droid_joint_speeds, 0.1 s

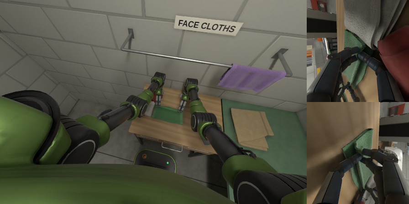R joints -9 37 43 5 -93 -161, 527 -104 830, -80 14 -59, -58 10 81, 0, tips 0 1 143, 12 18 144, -12 10 149. L joints -11 38 41 5 -92 -159, 528 83 830, -80 -14 -59, 58 11 -81, 0, tips 0 9 144, 12 -5 146, -12 -5 147. Torso joints 648. Base. Head 14 60. Camera 100 16 1637, 48 12 -87, 24 -97 0

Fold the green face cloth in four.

[-0.01, -0.17, 0.39, 0.01, -0.13, 0.02, 0.90, 0.000, -0.122, 0.020, 0.000, 0.031, 0.011, 0.000, 0.100, 0.010, -0.01, -0.07, 0.16, 0.00, -0.09, 0.01, 0.90, 0.000, 0.111, 0.030, 0.000, -0.092, 0.020, 0.000, -0.101, 0.020, 0.000, 0.000, 0.000, 0.00, 0.00, 0.00]
